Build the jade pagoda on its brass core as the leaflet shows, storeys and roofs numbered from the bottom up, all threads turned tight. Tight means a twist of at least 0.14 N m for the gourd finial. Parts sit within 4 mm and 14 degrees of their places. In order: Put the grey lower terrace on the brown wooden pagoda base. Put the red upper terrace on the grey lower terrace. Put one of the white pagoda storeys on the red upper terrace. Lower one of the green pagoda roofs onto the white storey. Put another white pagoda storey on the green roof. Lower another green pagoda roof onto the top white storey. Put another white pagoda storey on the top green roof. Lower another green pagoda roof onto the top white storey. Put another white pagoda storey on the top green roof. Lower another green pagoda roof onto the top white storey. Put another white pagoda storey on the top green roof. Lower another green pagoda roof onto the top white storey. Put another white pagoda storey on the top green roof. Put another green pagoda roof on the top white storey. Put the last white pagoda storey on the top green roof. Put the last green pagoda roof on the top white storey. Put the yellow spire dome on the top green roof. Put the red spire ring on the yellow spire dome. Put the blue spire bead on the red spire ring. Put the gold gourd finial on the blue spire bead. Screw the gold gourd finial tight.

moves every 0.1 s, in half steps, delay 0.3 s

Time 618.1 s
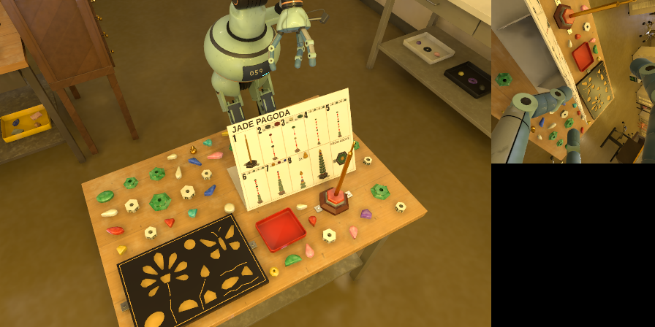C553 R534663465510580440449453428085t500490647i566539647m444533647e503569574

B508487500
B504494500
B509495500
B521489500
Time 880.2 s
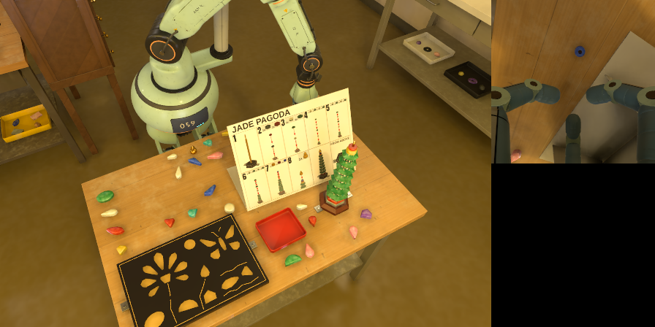C553 R548734484499600500540501408033t500476633i521512633m479512633e502598483

R506510504
hold
hold
hold
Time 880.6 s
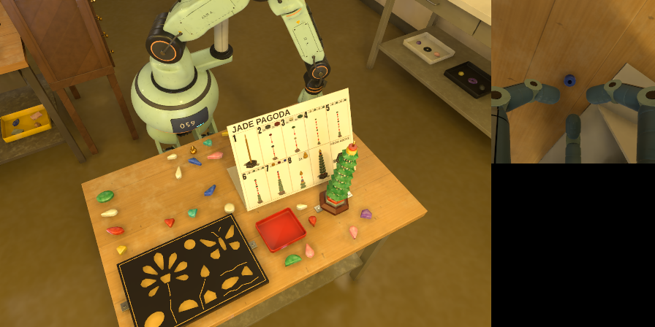C553 R555743488500600500544500410033t500476633i521512633m479512633e509607485

R496516500t500502499i498499499m502499499
R492532502t500504498i495497497m505497497
R494538501t500502499i498499499m501499499
R496540500t500503499i497498498m503498498
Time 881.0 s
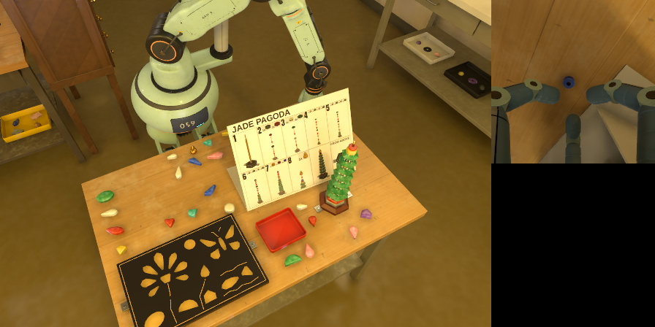C553 R555744488500600500544500410033t500476633i521512633m479512633e510607485

R497536499t500504499i496497498m504497498
R498530501t500499501i500500501m500500501
R500522500t500501500i498499500m502499500
R500516500t500498502i503502503m497502503
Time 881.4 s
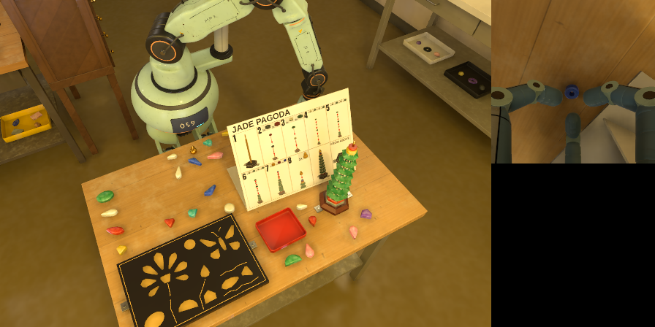C553 R554752489500600500544500410025t500479631i518510631m482510631e513612484

R500512500t500499501
R500508500
R500504500i501501500
hold
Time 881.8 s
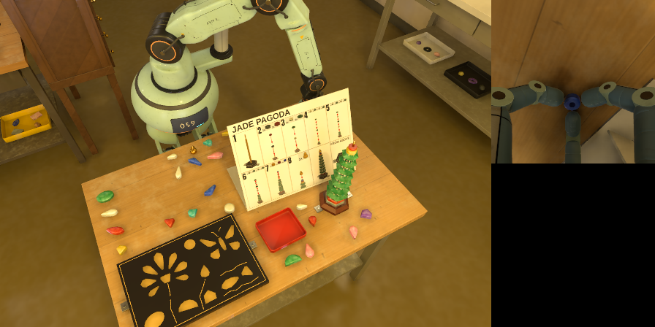C553 R554757489500600500544500410023t500480632i516509631m483509631e515616484

hold
Rt500505500i496498500m504498500
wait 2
Rt500503500i496497500m504498500
Rt500503500i496497500m504498500
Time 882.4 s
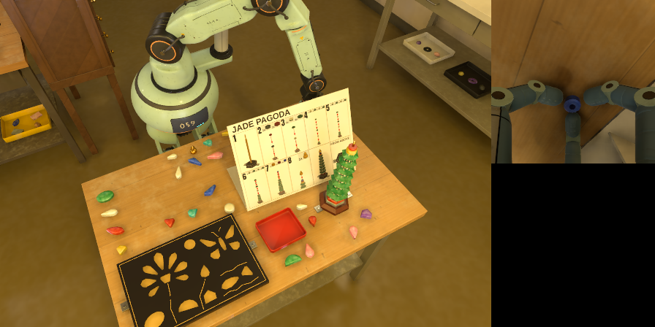C553 R554757489500600500544500410025t500480632i518511632m482510632e516616484

Rt500501500i501500500m500500501
Rt500500499i498499498m502499498
Rt500502497i495497496m505497496
Rt500504497i493496495m507496495
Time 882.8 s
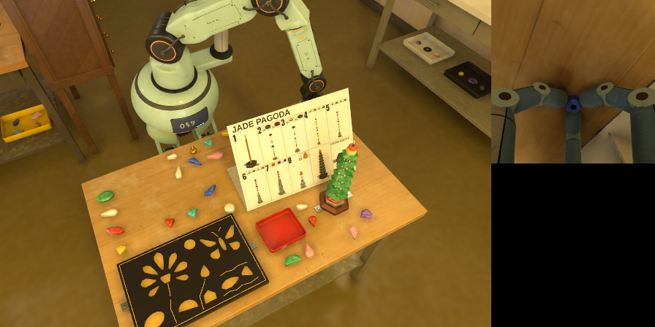C553 R554757489500600500544500410016t500484632i514508633m486508632e516616484

Rm506497496
R500496500i495497497m505497497
R500488500
R500476500
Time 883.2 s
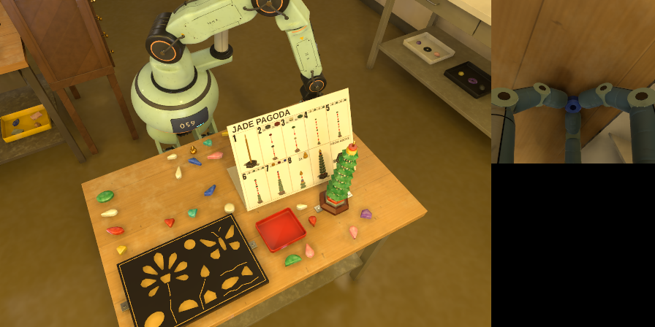C553 R554758489500600500544500410014t500485631i513508631m487507631e516617484

R500464500
R498448501500502500500
R498428501500504500500
R496406502500506500500
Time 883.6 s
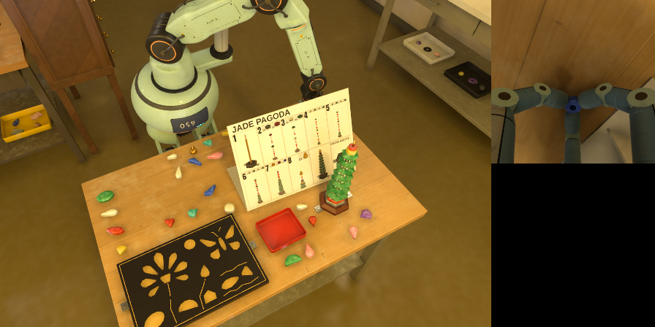C553 R554755489500600500544500410014t500485631i513507631m487507631e515615484

R495388503501508502500
R496376500501512502500
R496372495501514502500
R496368486500514500500
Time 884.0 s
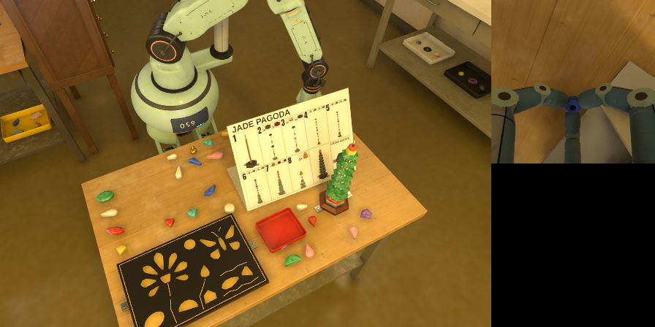C553 R553740489501600500542499409014t500485631i513507631m487507631e507603485

R496370478500514500500
R497372466501514502500
R500378453501514502500
R504386438501516502500
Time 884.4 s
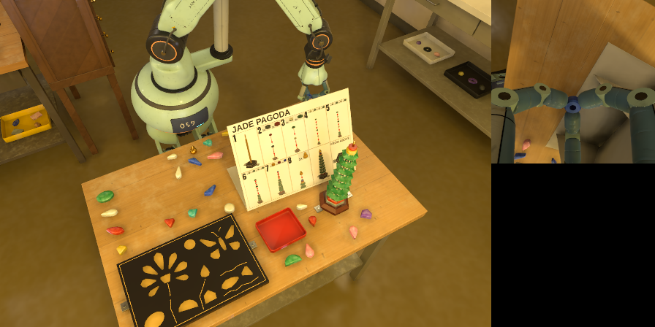C553 R553712488501600500533500406014t500485631i513507631m487507631e490588486

R507394421499516503500
R508412405499514503500
R513432392501516502500
R516454380500516500500
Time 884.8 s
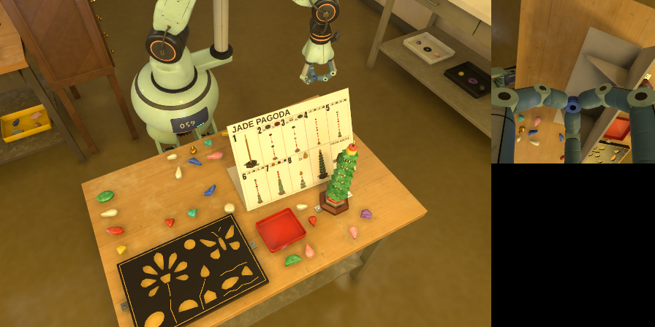C553 R553685478501600500522500403014t500485631i513507631m487507631e476580484

R520474373498514501500
R523492370498514501500
R526508368498514501500
R528520372498514501500
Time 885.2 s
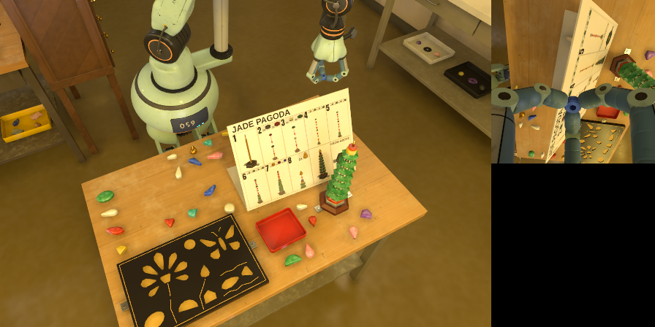C553 R555670455501600501511501401014t500485631i513507631m487507631e475581478

R530528380497512499500
R529532393497510499500
R529530411497508499500
R528524438497506499500
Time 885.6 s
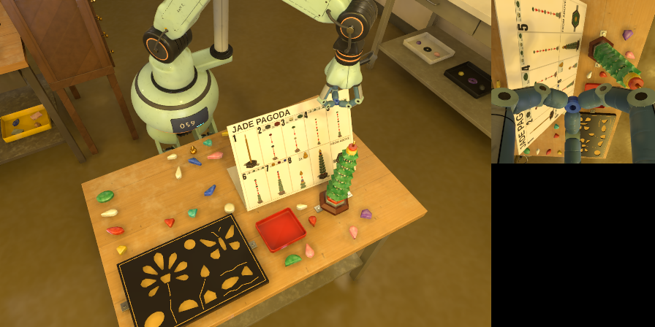C553 R561670427500600501501501400014t500485631i513507631m487507631e485591466

R523516460
R514510478
hold
hold
